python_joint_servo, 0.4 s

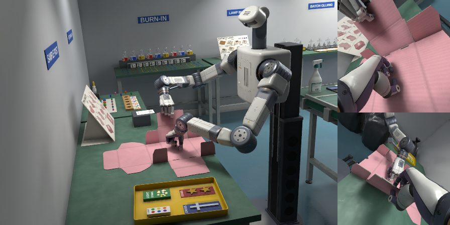R joints 46 49 -46 99 100 -74 -56, 496 -169 922, 1 13 -99, -1 99 13, 0, tips 18 34 107, 20 48 106, 6 46 63, -10 43 56, -22 42 51. L joints 39 23 -59 94 56 -58 -17, 501 -25 799, 3 -6 -100, -35 94 -6, 10, tips 17 -29 106, 18 -64 107, 6 -43 75, -10 -40 66, -21 -39 60. Torso joints 702. Base. Camera 814 1592 1544, -16 -94 -31, -98 19 -7
right.servo_j([0.800, 0.854, -0.805, 1.726, 1.744, -1.293, -0.979])
right.gripper.move(0.000)
right.move_thumb(0.018, 0.034, 0.107)
right.move_index(0.020, 0.048, 0.106)
right.move_middle(0.006, 0.046, 0.063)
right.move_ring(-0.010, 0.043, 0.056)
right.move_little(-0.022, 0.042, 0.051)
left.servo_j([0.687, 0.405, -1.028, 1.645, 0.976, -1.006, -0.302])
left.gripper.move(0.010)
left.move_thumb(0.017, -0.029, 0.106)
left.move_index(0.018, -0.064, 0.107)
left.move_middle(0.006, -0.043, 0.075)
left.move_ring(-0.010, -0.040, 0.066)
left.move_little(-0.021, -0.039, 0.060)
torso.move(0.702)
base.move(0.000, 0.000, 0.000)

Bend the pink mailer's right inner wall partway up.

right.servo_j([0.816, 0.831, -0.822, 1.724, 1.722, -1.299, -0.946])
right.move_thumb(0.018, 0.040, 0.104)
right.move_index(0.020, 0.045, 0.104)
right.move_middle(0.007, 0.045, 0.062)
right.move_ring(-0.011, 0.043, 0.055)
right.move_little(-0.021, 0.041, 0.051)
left.servo_j([0.680, 0.406, -1.029, 1.634, 0.983, -0.996, -0.314])
left.gripper.move(0.011)
left.move_thumb(0.018, -0.028, 0.108)
